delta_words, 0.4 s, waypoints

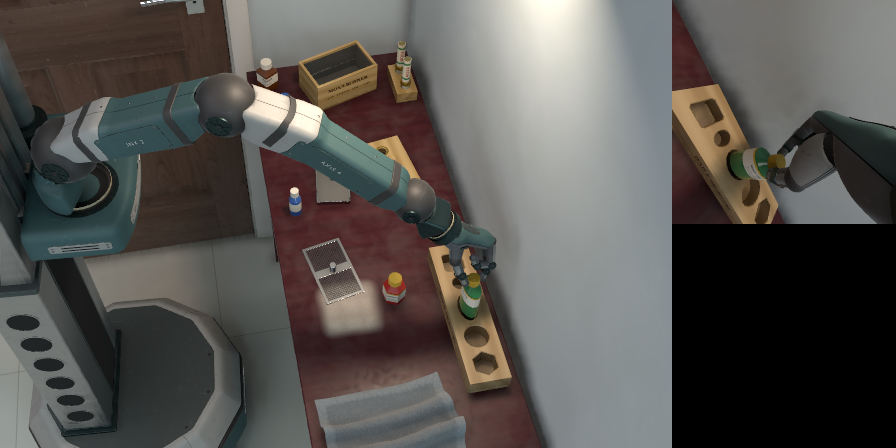R 255 1335 844, 12 92 -38, 94 2 34, 10, tips 15 28 124, 15 62 125, 6 44 69. Base. Camera 2255, 0 81 59, 100 0 0

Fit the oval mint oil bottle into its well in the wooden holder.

R down 12 away 1 tipaway 0 close 10t500506499i501495499m500500500 B500500500
